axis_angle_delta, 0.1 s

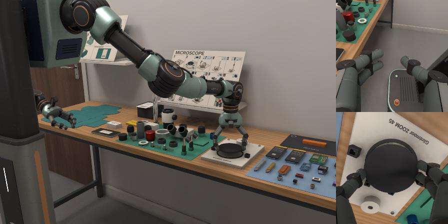R 407 -602 45, 0 0 -100, -38 92 0, 87, tips 0 -55 145, 12 50 146, -12 50 146. L 216 91 102, 0 -88 -47, -100 0 0, 30, tips 0 24 145, 12 -23 146, -12 -23 146. Base. Camera -751 -976 532, 84 47 -27, 48 -87 -3

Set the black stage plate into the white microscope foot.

right position: 0.0 0.0 -0.2; gripper: 7.3; thumb: 0.0 1.2 0.1; index: 0.0 -1.0 0.0; middle: 0.0 -1.0 0.0
left position: 0.0 0.0 0.0; rotation: 0.02 1.00 0.01 0.1; gripper: 2.9; thumb: 0.0 0.0 0.0; index: 0.0 0.0 0.0; middle: 0.0 0.0 0.0
